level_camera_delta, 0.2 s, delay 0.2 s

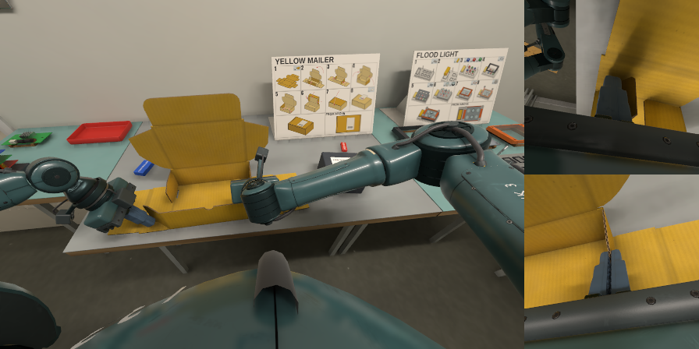R -30 405 364, -13 61 78, 99 1 16, 2. L -295 437 257, 42 91 7, -16 0 99, 0. Base. Head 3 46. Camera 1261, 0 72 70, 100 0 0

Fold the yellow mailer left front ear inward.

R499500500500500500498 L560499530501500500501 B500500500 E500500
